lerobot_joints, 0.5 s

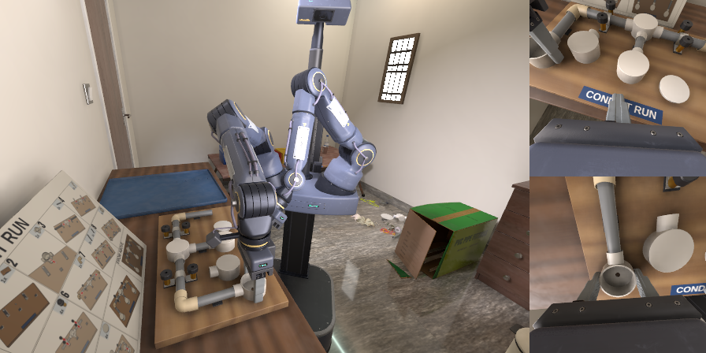R joints -6 68 18 56 -39 68 -92, 617 -64 37, 0 0 -100, -83 -56 0, 59. L joints -64 64 -34 115 -29 -27 37, 442 -123 35, 50 -47 -72, -67 -74 1, 0. Torso joints 533. Base. Camera 1032 40 478, -91 -19 -36, -22 97 4
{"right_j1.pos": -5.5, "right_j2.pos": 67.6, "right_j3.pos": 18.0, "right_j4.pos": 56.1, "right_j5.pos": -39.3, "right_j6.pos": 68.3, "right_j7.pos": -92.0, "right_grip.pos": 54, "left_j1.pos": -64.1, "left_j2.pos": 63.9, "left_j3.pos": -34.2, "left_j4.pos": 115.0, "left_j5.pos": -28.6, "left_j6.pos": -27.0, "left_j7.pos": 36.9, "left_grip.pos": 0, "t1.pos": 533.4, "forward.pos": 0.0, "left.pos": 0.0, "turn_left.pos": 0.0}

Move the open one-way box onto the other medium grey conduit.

{"right_j1.pos": -7.7, "right_j2.pos": 66.5, "right_j3.pos": 17.7, "right_j4.pos": 59.0, "right_j5.pos": -39.3, "right_j6.pos": 67.4, "right_j7.pos": -88.2, "right_grip.pos": 45, "left_j1.pos": -62.8, "left_j2.pos": 65.4, "left_j3.pos": -33.2, "left_j4.pos": 114.4, "left_j5.pos": -29.6, "left_j6.pos": -24.6, "left_j7.pos": 37.4, "left_grip.pos": 0, "t1.pos": 531.9, "forward.pos": 0.0, "left.pos": -0.1, "turn_left.pos": 0.0}
